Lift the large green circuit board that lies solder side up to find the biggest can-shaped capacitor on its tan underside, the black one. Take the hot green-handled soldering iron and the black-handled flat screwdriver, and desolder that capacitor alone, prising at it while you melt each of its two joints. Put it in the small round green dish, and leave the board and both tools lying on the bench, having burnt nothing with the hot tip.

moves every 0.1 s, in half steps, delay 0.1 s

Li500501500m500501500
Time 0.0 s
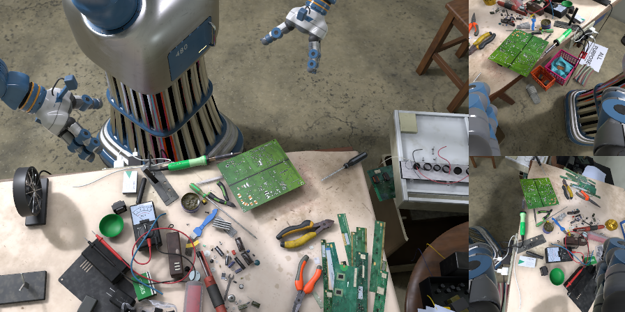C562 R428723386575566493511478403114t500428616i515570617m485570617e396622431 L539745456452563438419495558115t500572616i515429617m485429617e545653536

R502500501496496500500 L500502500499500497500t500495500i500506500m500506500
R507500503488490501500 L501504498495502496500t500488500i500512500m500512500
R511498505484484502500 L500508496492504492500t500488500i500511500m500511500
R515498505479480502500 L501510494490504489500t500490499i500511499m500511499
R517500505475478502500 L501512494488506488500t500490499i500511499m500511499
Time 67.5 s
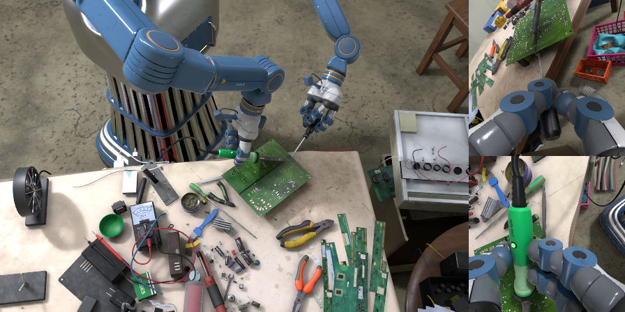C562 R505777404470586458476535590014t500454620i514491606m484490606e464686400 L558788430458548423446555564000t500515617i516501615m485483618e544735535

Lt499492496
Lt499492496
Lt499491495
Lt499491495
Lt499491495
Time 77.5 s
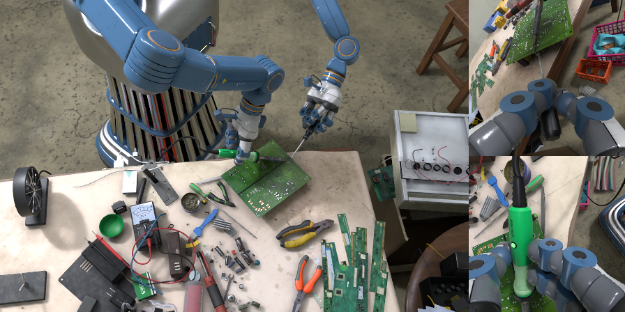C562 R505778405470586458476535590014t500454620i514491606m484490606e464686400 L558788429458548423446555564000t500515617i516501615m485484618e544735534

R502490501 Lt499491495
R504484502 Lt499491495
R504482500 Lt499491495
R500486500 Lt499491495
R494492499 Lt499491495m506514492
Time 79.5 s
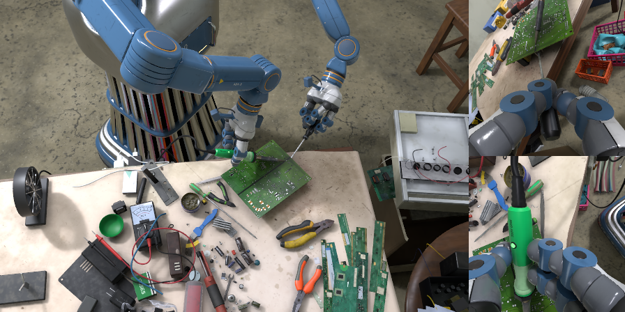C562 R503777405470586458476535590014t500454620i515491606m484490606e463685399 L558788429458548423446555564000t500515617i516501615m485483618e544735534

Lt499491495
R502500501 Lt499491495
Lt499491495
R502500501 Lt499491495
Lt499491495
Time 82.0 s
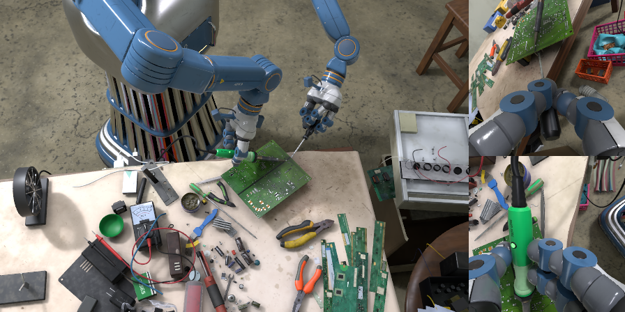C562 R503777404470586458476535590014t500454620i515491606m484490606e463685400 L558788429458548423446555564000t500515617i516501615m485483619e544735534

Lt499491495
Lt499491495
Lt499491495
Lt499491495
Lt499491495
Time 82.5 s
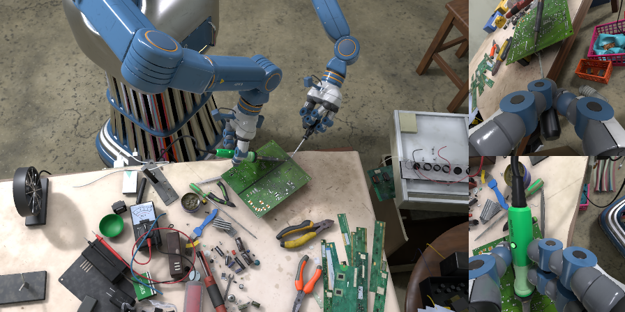C562 R503777404470586458476535590014t500454620i515491606m484490606e463685400 L558788429458548423446555564000t500515617i516501615m485483619e544735534

Lt499491495
Lt499491495
Lt499492495
Lt499492495
Lt499492496
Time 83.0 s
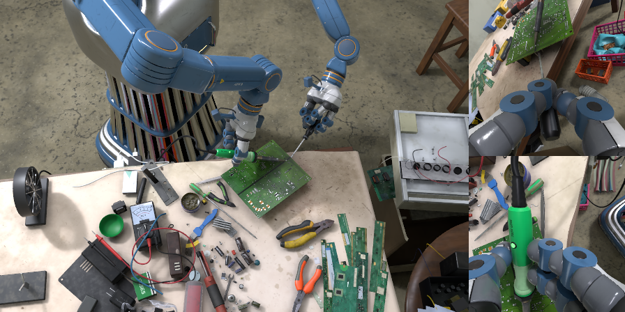C562 R503777404470586458476535590014t500454620i515491606m484490606e463685400 L558788429458548423446555564000t500515616i516501615m485483619e544735534

Lt499492496
Lt499492496
Lt499491496
Lt499491496
L498498499t499491495
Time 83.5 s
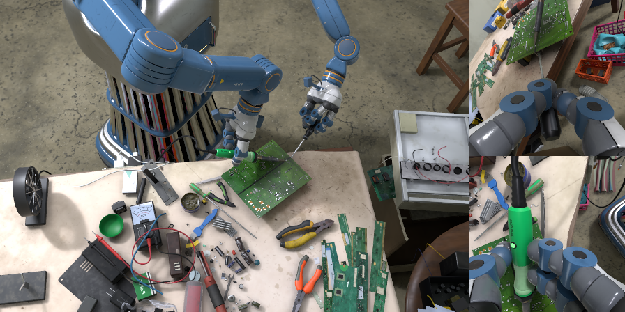C562 R503777404470586458476535590014t500454620i515491606m484490606e463685400 L558788429458548423446555564000t500515617i516501615m485483619e544735534

Lt499491495
Lt499492495
R499500502 Lt499492495
Lt499492495
Lt499492495
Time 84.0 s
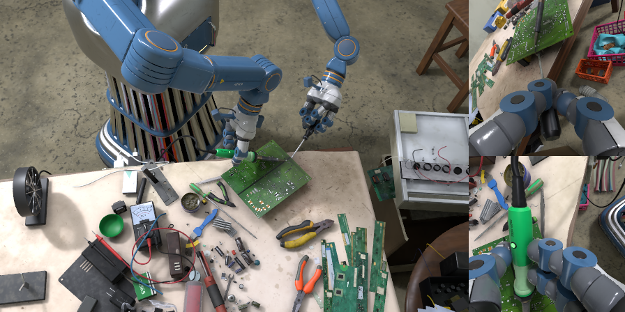C562 R503777405470586458476535590014t500454620i514491606m484490606e463685400 L558788429458548423446555564000t500515617i516501615m485483619e544735534

L498498499t499492496
Lt499492496
Lt499492496
L498500499t499491496
R501500503 Lt499491495
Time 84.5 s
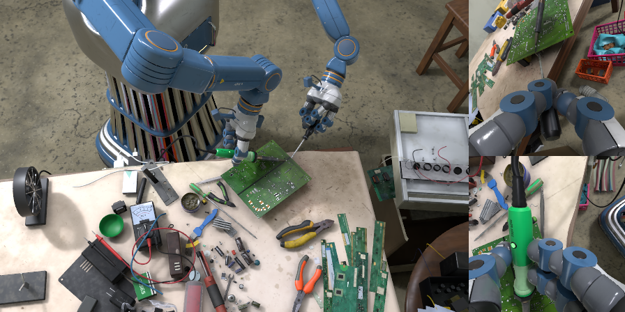C562 R503777405470586458476535590014t500454620i514491606m484490606e463685400 L558788429458548423446555564001t500515617i516501615m485484618e544735534

Lt499491495
L498498499t499491495
Lt499492495
L498500499t499492496
L496500498t499492496
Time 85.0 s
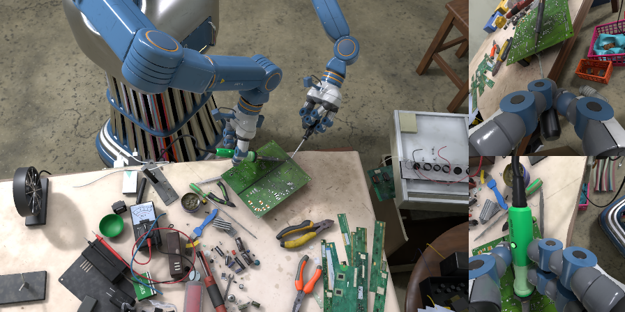C562 R503778405470586458476536590014t500454620i515491606m484490606e463685400 L557787429458548423446555564000t500515617i516501615m485484618e544735534

Lt499492496
Lt499491495
Lt499491495
L499498497t499491495
Lt499491495
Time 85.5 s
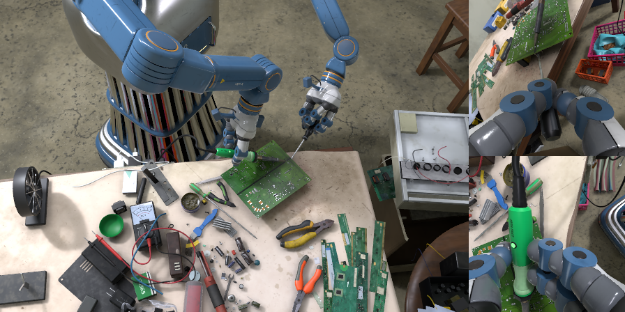C562 R503778405470586458476536590014t500454620i514491606m484490606e463686400 L557788429458548423446555564000t500515617i516501615m485484618e544735534

Lt499491495
L496500498t499492495
Lt499492495
Lt499492496
Lt499491496
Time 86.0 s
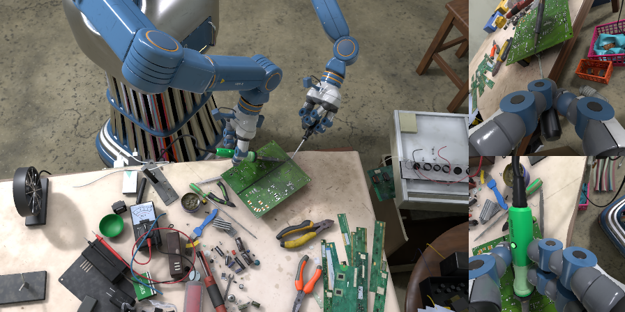C562 R503778405470586458476536590014t500454620i514491606m484490606e463686400 L557787429458548423446555564000t500515616i516501615m485484618e544735534

Lt499491496
Lt499491495
L500500500t499491495
Lt499491495
R500498500 Lt499492495
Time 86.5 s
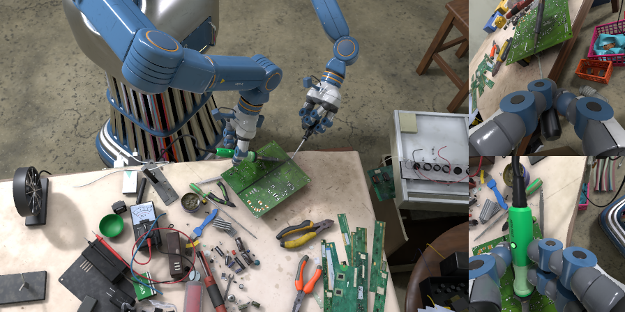C562 R503778405470586458476536590014t500454620i514491606m484490606e463686400 L557788429458548423446555564000t500515617i516501615m485484618e544735534

L499498502t499492495
Lt499491495
Lt499491495
Lt499491495
Lt499491495
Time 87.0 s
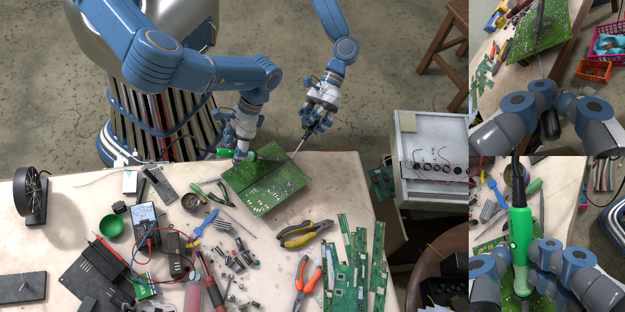C562 R503777405470586458476535590014t500454620i514491606m484490606e463685400 L557787429458548423446555564000t500515617i516501615m485484618e544735534

R501496498501498503500 Lt499491495
R501490492499494506500 Lt499491495
R505486489498490510500 Lt499491495
R505484489499490513500 Lt499491495
R505484489499490513500 Lt499491495
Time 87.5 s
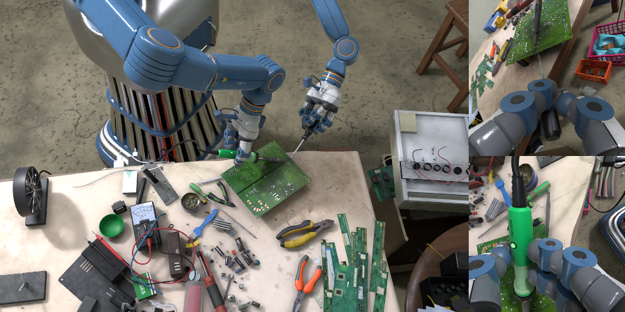C562 R504775403467584456469534589014t500454620i514491606m484490606e464685400 L557787429458548423446555564000t500515617i516501615m485484618e544735534

R505484489497488512500 Lt499491495
R507484490497488512500 Lt499491495
R509484489497490512500 Lt499491495
R509484491496490514500 Lt499491495
R509484491496490514500 Lt499491495
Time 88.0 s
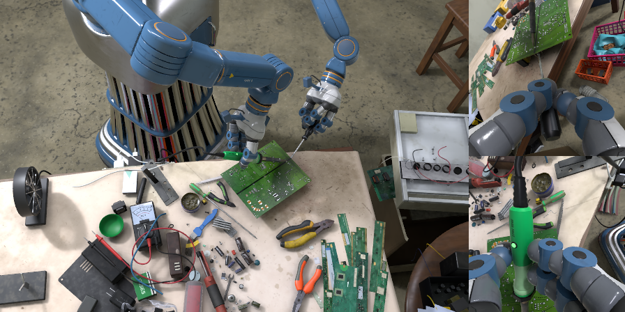C562 R506772400463579451457532584014t500454620i514491606m484490606e467683403 L557787429458548423446555564000t500515617i516501615m485484618e544735534

R510486491497488512500 Lt499491495
R510486491495488511500 Lt499491495
R510484493495490511500 Lt499491495
R510486493495490511500 Lt499491495
R510486493494488513500 Lt499491495
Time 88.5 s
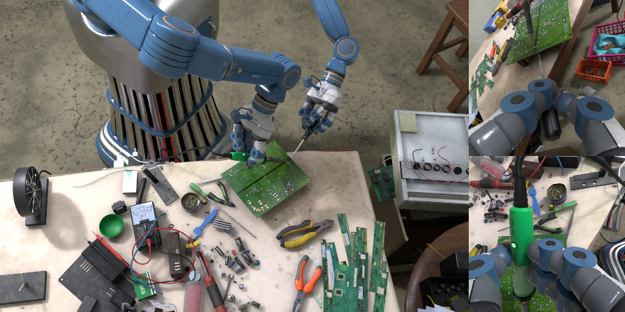C562 R509768397460573444445529578014t500454620i514491606m484490606e471682406 L557787429458548423446555564000t500515617i516501615m485484618e544735534

R511486494494488513500e513508510 Lt499491495
R511486494495490511500e511506509 Lt499491495
R511488494495490511500 Lt499491495
R513486495494488513500 Lt499491495
R512488497494488513500 Lt499491495
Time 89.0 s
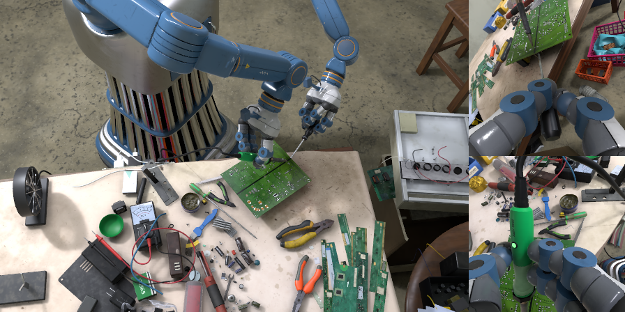C562 R512765395458565437434526571014t500454620i514491606m484490606e475683409 L557787429458548423446555564000t500515617i516501615m485484618e544735534

R512488499495490511500 Lt499491495
R511488496493490510500 Lt499491495
R510492498494492508500 Lt499491495
Lt499491495
R502498501499498502500 Lt499491495
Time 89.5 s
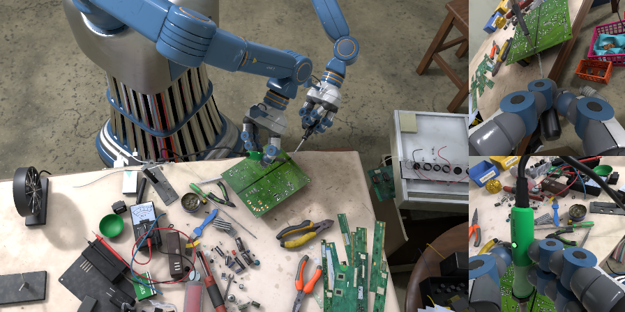C562 R515762394458559431426523564014t500454620i514492606m484490606e479683413 L557787429458548423446555564000t500515617i516501615m485484618e544735534

Lt499491495
Lt499491495
Lt499491495
Lt499491495
Lt499491495
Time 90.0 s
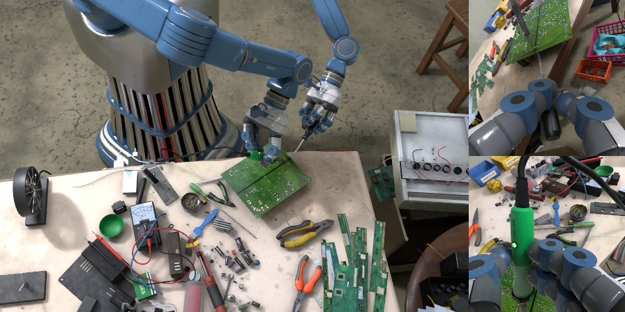C562 R515762394459558430426523563014t500454620i514492606m484490606e479684413 L557787429458548423446555564000t500515617i516501615m485484618e544735534

Lt499491495
R497498501 Lt498491495m506514492
R494498499 Lt498491495
R494498499 Lt498491495
R493500501 Lt498491495
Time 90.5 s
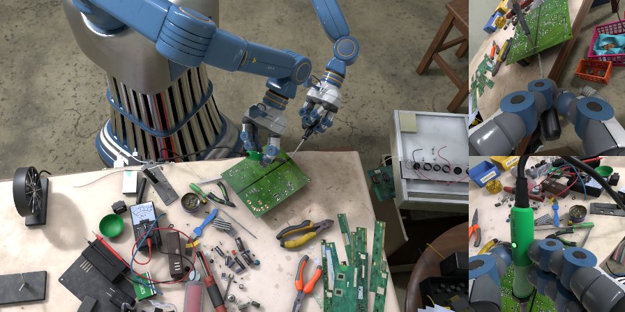C562 R514762394459558430426523563014t500454620i514491606m484490606e479683413 L557787429458548423446555564000t500515617i516501615m485484618e544735534

R495502502 Lt498491495
R497502501 Lt498491495
R500502500 Lt499491495
R502502501 Lt499491495
R501502503 Lt499491495
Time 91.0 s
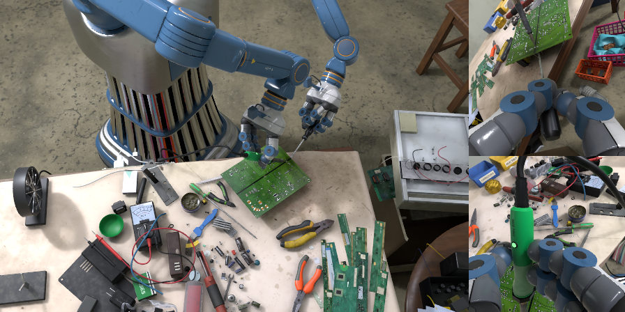C562 R514763394459558430426523563014t500454620i514491606m484490606e478683413 L557787429458548423446555564000t500515617i516501615m485484618e544735534

Lt499491495
Lt499491495
Lt499491495
R500500500 Lt499491495
Lt499491495
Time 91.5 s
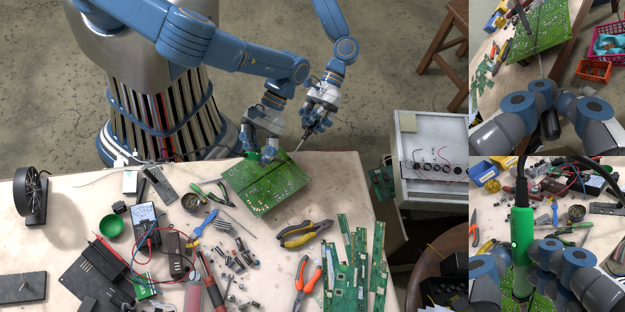C562 R514763394459558430426523563014t500454620i514491606m484490606e479684413 L557787429458548423446555564000t500515617i516501615m485484618e544735534

Lt499491495
Lt499491495
Lt499491495
Lt499491495
Lt499491495
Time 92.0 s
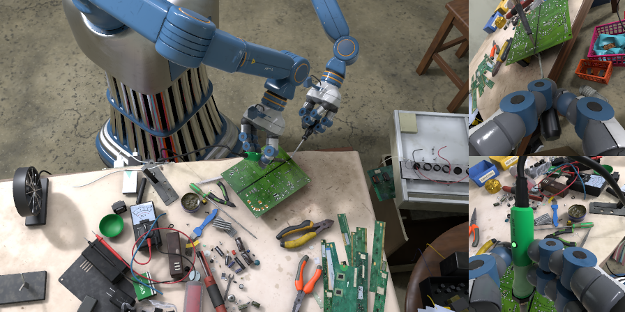C562 R514763394459559430426523563014t500454620i514491606m484490606e479684413 L557787429458548423446555564000t500515617i516501615m485484618e544735534

Lt499491495
Lt499491495
Lt499491495
Lt499491495
Lt499491495
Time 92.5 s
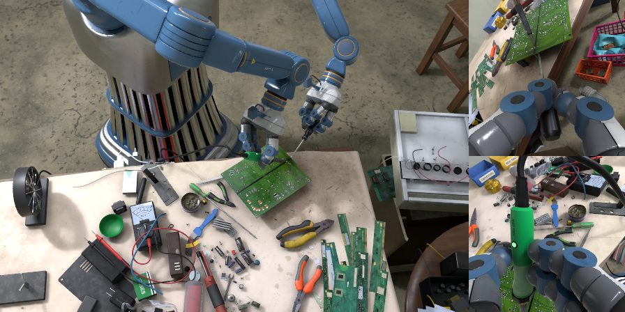C562 R514763394459559430426523563014t500454620i514491606m484490606e479684413 L557787429458548423446555564000t500515617i516501615m485484618e544735534

Lt499491495
Lt499491495
Lt499491495
Lt499491495
Lt499491495
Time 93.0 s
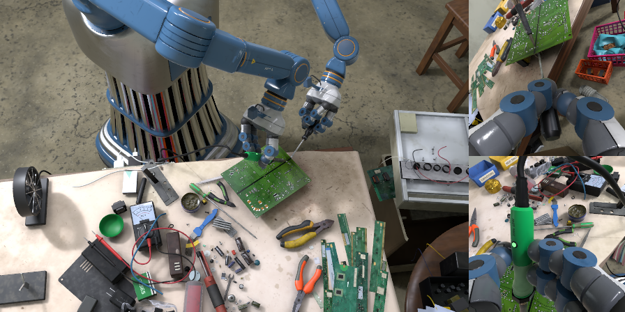C562 R514763394459559430426523563014t500454620i514491606m484490606e479684413 L557787429458548423446555564000t500515617i516501615m485484618e544735534

Lt499491495
Lt499491495
Lt499491495
Lt499491495
Lt499491495
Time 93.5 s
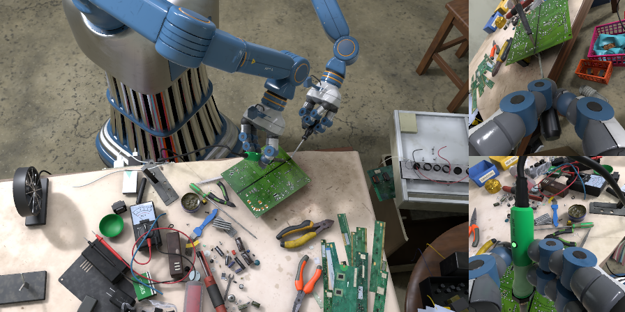C562 R514763394459559430426523563014t500454620i514491606m484490606e479684413 L557787429458548423446555564000t500515617i516501615m485484618e544735534

Lt499491495
Lt499491495
Lt499491495
Lt499491495
Lt499491495m505514492
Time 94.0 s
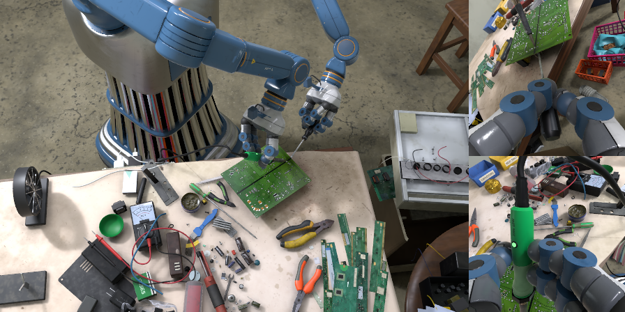C562 R514763394459559430426523563014t500454620i514491606m484490606e479684413 L557787429458548423446555564000t500515617i516501615m485484618e544735534

Lt499491495
Lt499491496
Lt499491496
Lt499491495
Lt499491495
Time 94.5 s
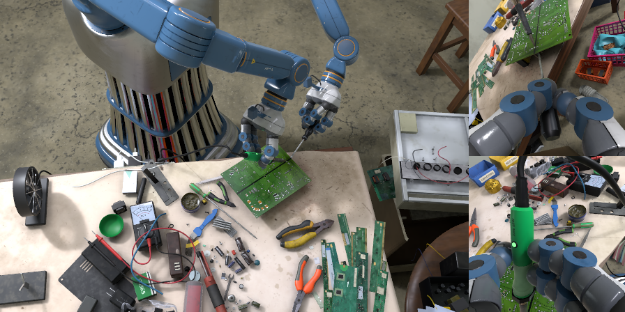C562 R514763394459559430426523563014t500454620i514491606m484490606e479684413 L557787429458548423446555564000t500515617i516501615m485483619e544735534

Lt499491495
Lt499492495
Lt499492495
Lt499492495
Lt499492495
